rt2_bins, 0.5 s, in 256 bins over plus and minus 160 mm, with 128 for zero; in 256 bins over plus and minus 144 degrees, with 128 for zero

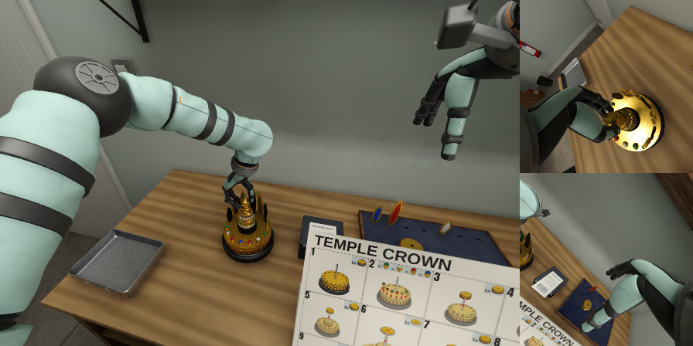R 450 -127 461, 0 0 -100, 100 0 0, 81, tips 13 -10 103, 18 89 104, 3 90 105. L 551 189 177, 6 -33 -94, 16 -93 34, 22, tips 12 -22 104, 20 -57 105, 4 -57 105. Base. Head 15 31. Camera 130 23 598, 78 22 -59, 26 -97 -2

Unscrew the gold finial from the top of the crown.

0 128 128 128 128 128 128 0 128 128 128 128 128 128 128 128 128 128 128 128 128 128 95 150 128 135 129 128 122 129 128 122 128 128 128 128 128 128
